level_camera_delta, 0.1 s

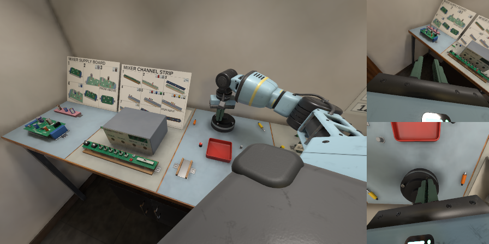R 182 449 569, 1 100 1, -100 1 6, 4. L -566 271 44, -29 41 86, 95 0 31, 25. Base. Head -40 40. Camera 534, 0 64 77, 100 0 0

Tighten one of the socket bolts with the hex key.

R499500500500446499496 L500500500 E501500
